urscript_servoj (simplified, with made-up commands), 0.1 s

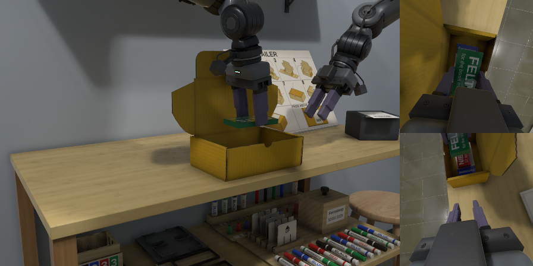R joints 33 68 -76 110 -39 4 26, 311 -216 109, -1 62 -79, 100 0 0, 31. L joints 55 21 -92 106 -70 -37 75, 315 -9 116, 5 -21 -98, -100 -1 -5, 54. Torso joints 549. Base. Camera -326 535 254, 83 -52 -21, -54 -84 0
right: servoj([0.5840, 1.1943, -1.3280, 1.9243, -0.6781, 0.0699, 0.4484])
right: rq_move(171)
left: servoj([0.9513, 0.3678, -1.6044, 1.8538, -1.2132, -0.6412, 1.3121])
left: rq_move(109)
set_torso([0.549])
set_base([0.000, 0.000, 0.0000])

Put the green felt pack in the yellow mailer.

left: servoj([0.9502, 0.3700, -1.6036, 1.8546, -1.2101, -0.6413, 1.3102])
left: rq_move(114)
set_base([0.000, 0.000, -0.0002])
